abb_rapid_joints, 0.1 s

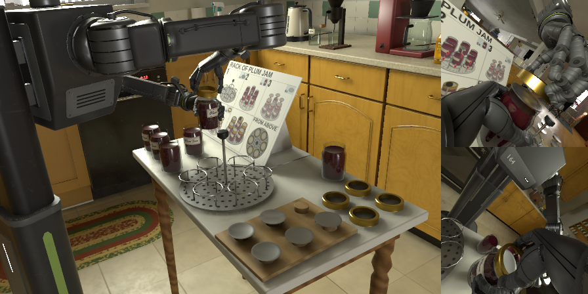R joints 92 33 -99 86 137 -77 -99, 467 -62 244, 1 18 -98, -76 64 11, 62, tips 13 6 105, 18 80 107, 3 79 105, -10 77 102, -23 78 91. L joints 59 29 -88 79 -14 40 153, 462 -65 176, -63 -75 -17, -76 65 -3, 58, tips 12 1 105, 17 -69 105, 3 -70 106, -11 -72 102, -24 -73 91. Torso joints 729. Base. Camera -354 -848 532, 68 62 -39, 65 -75 -7
T_ROB_R: MoveAbsJ [92.5,33.4,-98.8,85.6,136.8,-76.8,-99.1], vmax, fine, tool0;
T_ROB_R: g_MoveTo 61.5;
T_ROB_R: Set_thumb [12.9,5.6,105.1];
T_ROB_R: Set_index [17.7,80.2,106.9];
T_ROB_R: Set_middle [3.4,79.4,105.1];
T_ROB_R: Set_ring [-10.3,76.8,102.4];
T_ROB_R: Set_little [-23.3,78.1,90.6];
T_ROB_L: MoveAbsJ [59.1,29.3,-88.4,79.0,-13.7,40.0,152.8], vmax, fine, tool0;
T_ROB_L: g_MoveTo 58.2;
T_ROB_L: Set_thumb [12.5,1.2,104.9];
T_ROB_L: Set_index [16.9,-69.2,105.1];
T_ROB_L: Set_middle [3.0,-69.9,105.9];
T_ROB_L: Set_ring [-11.2,-71.8,102.3];
T_ROB_L: Set_little [-24.0,-72.5,91.3];
Set_torso [729.1];
Set_base [0.0,0.0,0.0];

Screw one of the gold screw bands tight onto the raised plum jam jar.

T_ROB_R: MoveAbsJ [91.6,33.4,-99.0,85.5,136.2,-76.3,-99.6], vmax, fine, tool0;
T_ROB_R: g_MoveTo 46.9;
T_ROB_R: Set_thumb [12.4,20.7,104.2];
T_ROB_R: Set_index [17.5,77.3,107.8];
T_ROB_R: Set_middle [4.0,69.2,104.4];
T_ROB_R: Set_ring [-10.3,76.5,102.5];
T_ROB_R: Set_little [-22.7,78.2,90.4];
T_ROB_L: MoveAbsJ [59.3,29.4,-88.4,79.1,-13.8,39.9,152.9], vmax, fine, tool0;
T_ROB_L: g_MoveTo 43.5;
T_ROB_L: Set_thumb [12.1,-37.9,102.9];
T_ROB_L: Set_index [17.2,-43.8,100.1];
T_ROB_L: Set_middle [3.8,-57.0,103.4];
T_ROB_L: Set_ring [-10.8,-64.2,102.1];
T_ROB_L: Set_little [-22.9,-64.0,92.2];
Set_base [0.0,0.1,0.0];
